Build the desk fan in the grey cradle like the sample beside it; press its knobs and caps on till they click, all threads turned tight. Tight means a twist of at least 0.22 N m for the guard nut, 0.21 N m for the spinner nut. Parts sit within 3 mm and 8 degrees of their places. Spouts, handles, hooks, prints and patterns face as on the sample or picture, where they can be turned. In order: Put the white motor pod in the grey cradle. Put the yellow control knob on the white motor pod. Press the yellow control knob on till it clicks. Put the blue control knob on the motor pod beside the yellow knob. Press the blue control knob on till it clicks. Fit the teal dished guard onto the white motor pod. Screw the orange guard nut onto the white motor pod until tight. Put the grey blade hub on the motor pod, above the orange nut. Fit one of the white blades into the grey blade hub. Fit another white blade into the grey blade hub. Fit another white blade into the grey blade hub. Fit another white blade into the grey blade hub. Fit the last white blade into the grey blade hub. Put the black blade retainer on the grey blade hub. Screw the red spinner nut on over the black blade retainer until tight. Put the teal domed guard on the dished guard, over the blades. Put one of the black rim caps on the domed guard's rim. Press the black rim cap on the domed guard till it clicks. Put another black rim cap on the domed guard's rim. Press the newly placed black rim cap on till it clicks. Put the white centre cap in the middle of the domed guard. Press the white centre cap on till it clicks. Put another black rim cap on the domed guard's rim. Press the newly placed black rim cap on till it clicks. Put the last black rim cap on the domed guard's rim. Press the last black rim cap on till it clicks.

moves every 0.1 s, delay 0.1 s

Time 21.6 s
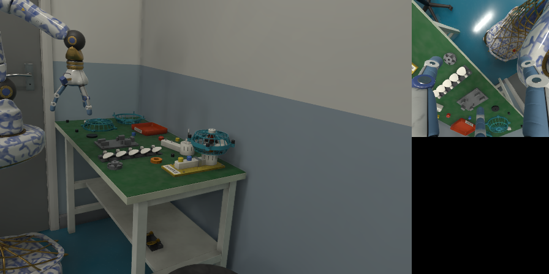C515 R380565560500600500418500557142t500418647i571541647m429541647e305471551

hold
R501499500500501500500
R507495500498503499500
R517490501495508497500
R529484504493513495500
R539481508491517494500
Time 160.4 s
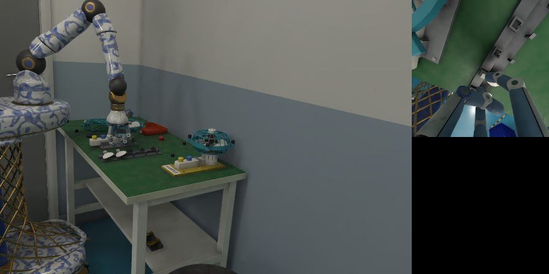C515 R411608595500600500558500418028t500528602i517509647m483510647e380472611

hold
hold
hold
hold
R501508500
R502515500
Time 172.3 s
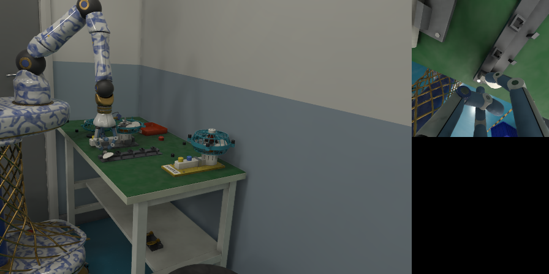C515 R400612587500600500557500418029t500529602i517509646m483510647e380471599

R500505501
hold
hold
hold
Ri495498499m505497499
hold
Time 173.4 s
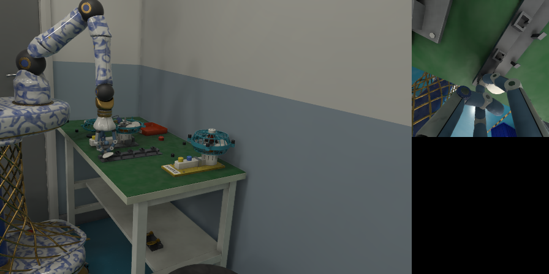C515 R400614587501600500557500418021t500528602i512506646m488506646e382473597

Rt500500499
Rt500499499
hold
hold
hold
R500495500
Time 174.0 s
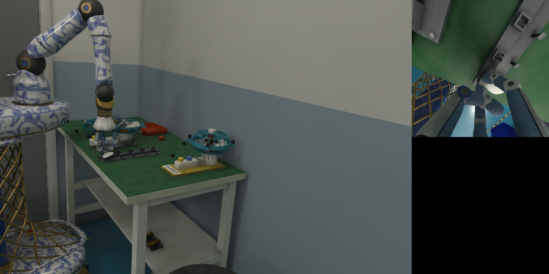C515 R400614587501600500557500418020t500527601i512506646m488506646e382473597

R500489500
R500480500
R499471501500499500500
R500462504500494500500
R502458509500487500500
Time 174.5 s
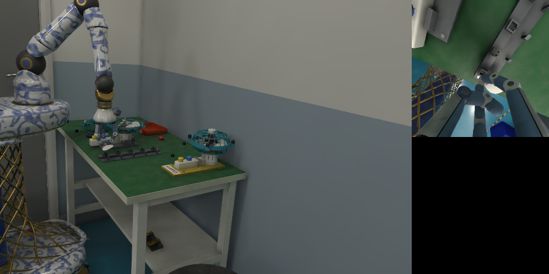C515 R400601587501600500560500420020t500527602i512505646m488505646e372463604

R505461517500474501500
R508467524499460501500
R508476527499452500500
R507482528500448500500
R506486527500447500500
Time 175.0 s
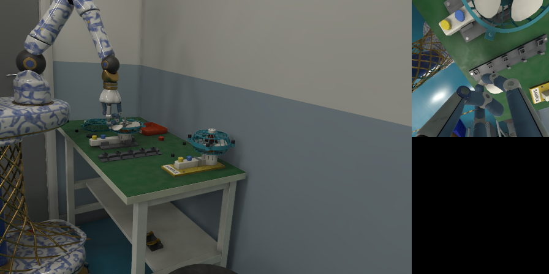C515 R403586598501600500596499473020t500527601i512505646m488505646e359456609

R505488526500448500500
R504489526500448501500
R504490524500448500500
R502490524500447500500
R501490523500448500500
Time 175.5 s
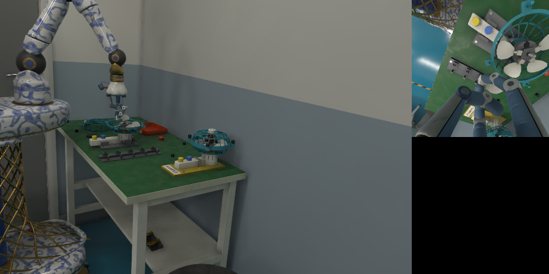C515 R406578614501600500567500574019t500527602i512505646m488505646e354453608

R501490523500448500500
R501491523500448501500
R500493524500447501500
R499496524501448500500
R498500524501448500500
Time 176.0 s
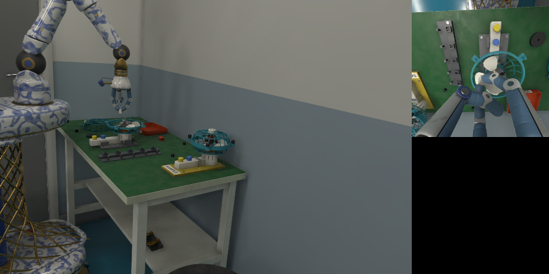C515 R407574626500600500483500599020t500527601i512505646m488505646e354452607

R497504524500448500500
R497511524500450500500
R497517523500455500500
R497521520501464500500
R496522516501472500500
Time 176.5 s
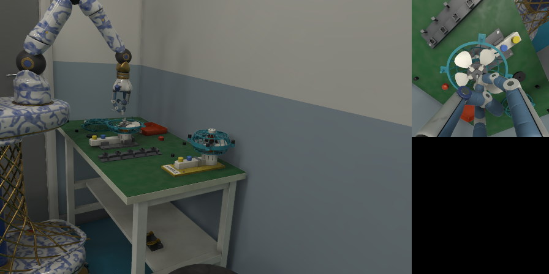C515 R406581639500600500409500541019t500527602i512505646m488505646e362457609

R497517510501482500500
R498512506500490500500
R499506503500495500500
hold
hold
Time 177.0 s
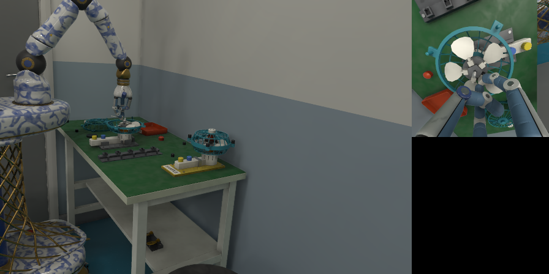C515 R405587643500600500403500523020t500527601i512505646m488505646e366460611

hold
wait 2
R499501500498501499500
R498503500495501498500
R497504501494501498500
R498504501
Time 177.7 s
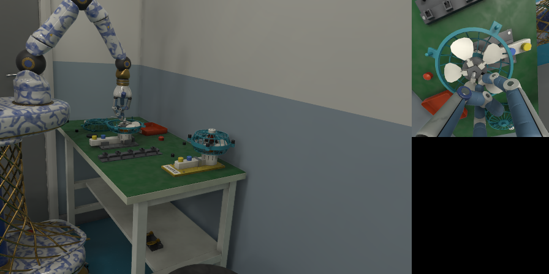C515 R404588643501600497403502524020t500527601i512505646m488505646e365460613

R499504500
R501505499
R501505499
R501505500
R501504500
